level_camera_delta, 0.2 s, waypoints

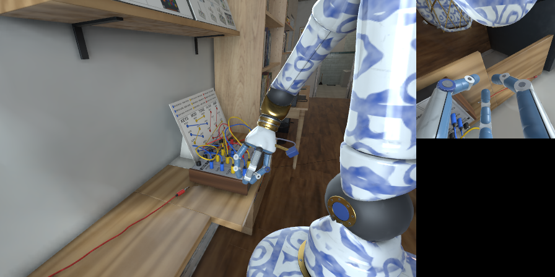R 96 329 483, -39 88 -27, -86 -46 -22, 26, tips 0 -21 147, 18 11 146, -18 10 146. Base. Camera 459, -2 39 92, 100 4 0

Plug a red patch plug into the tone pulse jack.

R450504507516486480499t500500500i500500500m500500500 B500500500
